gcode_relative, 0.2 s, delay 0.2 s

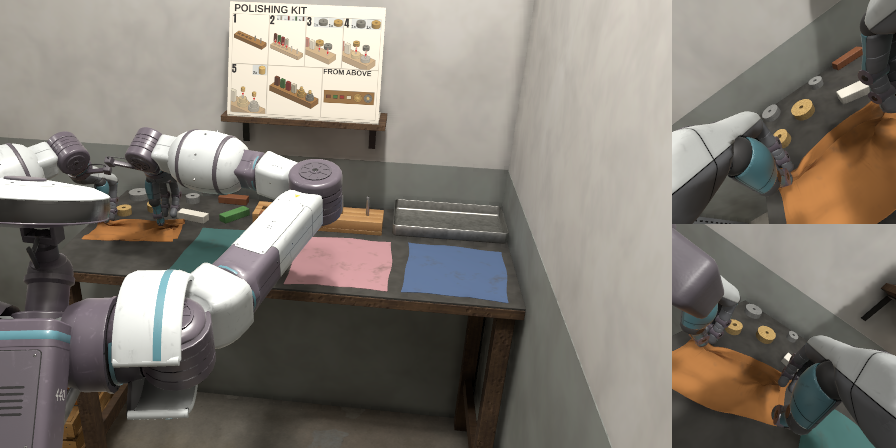R 853 -65 869, 0 1 -100, 98 -20 0, 32, tips 22 32 153, 30 84 154, 6 84 154. L 932 109 832, 0 1 -100, -98 19 0, 0, tips 21 -49 153, 30 -65 155, 5 -65 153. Base. Camera -730 -387 1582, 90 -8 -43, -8 -100 3

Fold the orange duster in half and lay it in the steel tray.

T1 G91 G1 X0.0 Y0.0 Z0.0 A0.0 B0.0 C0.0 S31.5
